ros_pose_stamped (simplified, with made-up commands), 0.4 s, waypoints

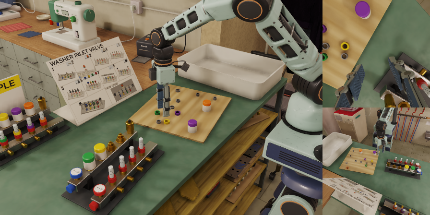R 501 172 151, 0 0 -100, -85 53 0, 54. Base. Camera -136 960 765, 54 -66 -52, -78 -63 -1
pose: {position: {x: 0.5009, y: 0.1721, z: 0.1509}, orientation: {x: -0.483, y: 0.876, z: 0.001, w: 0.002}}
gripper: {position: 0.0538}
base: {forward: 0.0000, left: 0.0000, turn_left: 0.000}

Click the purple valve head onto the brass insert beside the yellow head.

pose: {position: {x: 0.4384, y: 0.0655, z: 0.1051}, orientation: {x: -0.673, y: 0.740, z: 0.002, w: -0.001}}
base: {forward: 0.0000, left: 0.0001, turn_left: 0.000}
